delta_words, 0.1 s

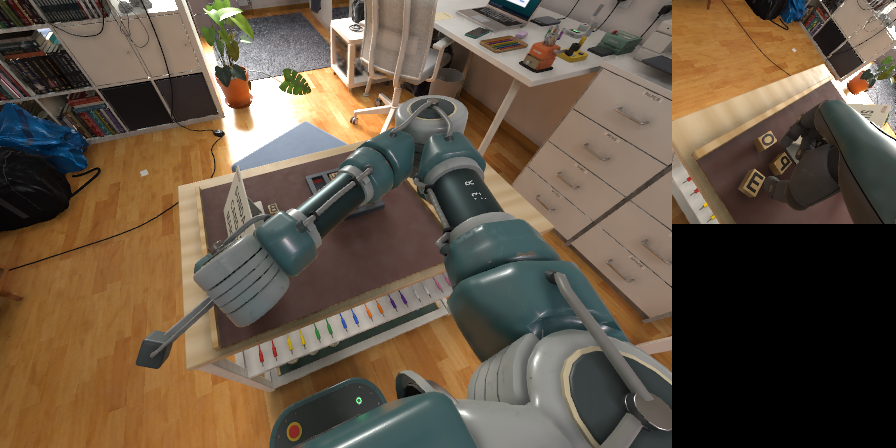R -182 448 170, 0 100 0, -74 0 67, 23, tips 15 20 124, 15 74 125, 6 44 74, -10 40 66, -21 39 60. Base. Camera 550, 0 81 59, 100 0 0

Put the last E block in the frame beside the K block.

R right 13 down 34 near 6 cw 6 close 1t500500500i500499500m500500499r500500500l499500500 B500500500
